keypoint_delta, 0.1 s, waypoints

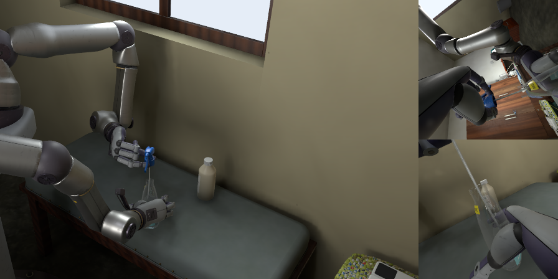R -131 937 1075, -27 55 79, 94 0 33, 106, tips 16 -13 136, 28 115 137, 6 116 138, -18 116 134. L -126 741 1044, 94 11 -32, 29 24 93, 3, tips 17 -31 137, 24 -70 138, 5 -32 79, -11 -28 70. Camera 989, 4 53 85, 100 -7 0

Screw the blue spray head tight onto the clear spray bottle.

R501501498503498503495499500t500500501i500499500r500500500 L500533498497506496500507505t504483495i499517494m500500500r500500500
